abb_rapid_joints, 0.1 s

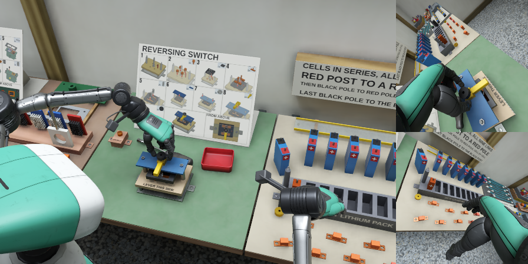R joints 74 66 -40 109 -113 89 -147, 535 -308 1069, 0 0 -100, 100 0 0, 96, tips 15 -12 123, 21 106 124, 4 106 125, -13 107 122, -28 104 102. L joints 116 62 -106 103 118 -57 -34, 503 178 981, -1 0 -100, -38 93 0, 20, tips 15 -23 125, 15 -71 126, 6 -43 74, -10 -40 66, -22 -39 59. Torso joints 226. Base. Camera -41 -550 1926, 50 52 -69, 68 -73 -5
T_ROB_R: MoveAbsJ [73.9,65.6,-40.1,108.8,-113.1,88.5,-147.0], vmax, fine, tool0;
T_ROB_R: g_MoveTo 96.0;
T_ROB_R: Set_thumb [14.9,-12.0,123.1];
T_ROB_R: Set_index [21.1,105.6,124.2];
T_ROB_R: Set_middle [3.9,106.3,125.3];
T_ROB_R: Set_ring [-12.5,106.7,121.6];
T_ROB_R: Set_little [-28.2,104.4,102.2];
T_ROB_L: MoveAbsJ [115.9,62.3,-105.6,103.2,117.9,-56.6,-34.2], vmax, fine, tool0;
T_ROB_L: g_MoveTo 19.6;
T_ROB_L: Set_thumb [14.9,-22.5,124.6];
T_ROB_L: Set_index [15.1,-71.1,125.7];
T_ROB_L: Set_middle [6.4,-43.2,74.2];
T_ROB_L: Set_ring [-9.6,-40.4,65.6];
T_ROB_L: Set_little [-21.7,-39.4,59.3];
Set_torso [225.8];
Set_base [0.0,0.0,0.0];

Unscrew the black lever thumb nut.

T_ROB_R: MoveAbsJ [73.9,65.6,-40.1,108.7,-113.0,88.5,-147.0], vmax, fine, tool0;
T_ROB_L: MoveAbsJ [109.3,54.5,-99.2,90.0,129.4,-72.5,-65.2], vmax, fine, tool0;
T_ROB_L: g_MoveTo 19.4;
T_ROB_L: Set_thumb [15.0,-22.6,124.6];
T_ROB_L: Set_index [15.0,-70.0,125.7];
T_ROB_L: Set_middle [6.4,-43.3,74.5];
T_ROB_L: Set_ring [-9.7,-40.7,65.6];
T_ROB_L: Set_little [-21.5,-39.4,59.0];
Set_base [0.0,0.1,0.0];
